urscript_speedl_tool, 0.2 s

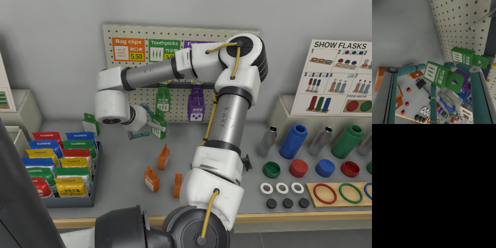R -50 744 696, 36 77 52, 68 -60 43, 61, tips 0 -32 199, 33 19 200, -35 19 200. Base. Camera 925, 6 72 70, 100 -9 0

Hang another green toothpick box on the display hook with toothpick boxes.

speedl(in_tool([-0.024, 0.043, -0.042, 0.19, 0.73, -1.04]), a=5)
rq_move(188)
set_thumb([0.000, 0.000, 0.000])
set_index([0.000, 0.000, 0.000])
set_middle([0.000, 0.000, 0.000])
set_base([0.000, 0.000, 0.00])
